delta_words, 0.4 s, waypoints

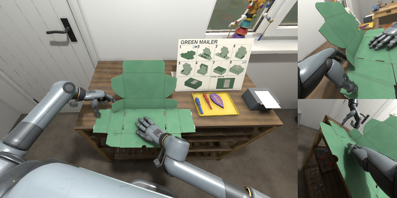R 4 653 256, -13 98 18, -61 -22 76, 28, tips 57 103 74, 33 142 97, 6 154 100, -22 142 96. L -225 575 391, 28 94 -18, -73 9 -68, 56, tips 17 3 123, 28 -95 125, 6 -44 75, -13 -40 67. Base. Head 15 52. Camera 1400, 0 79 62, 100 0 0

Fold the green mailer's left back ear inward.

R right 5 down 19 near 5 tipnear 4 tipright 3 close 15i499496505m500475520r500500501 L right 12 up 9 near 7 tipaway 11 cw 8 tipleft 9 open 1t500500500i501499500m500500500r500500500 B500500500
